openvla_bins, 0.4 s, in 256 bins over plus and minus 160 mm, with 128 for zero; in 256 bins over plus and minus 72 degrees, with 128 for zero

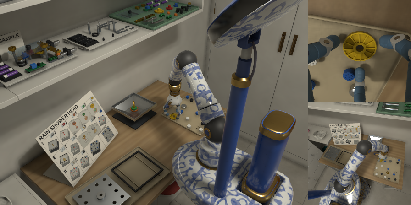R 124 70 1752, 2 81 58, -47 -51 72, 65, tips 0 -41 147, 35 20 147, -35 20 147. Base. Camera 1118, -2 -81 -59

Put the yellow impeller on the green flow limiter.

129 135 133 128 128 128 87 128 135 128 121 124 128 132 125 128 128 128 128
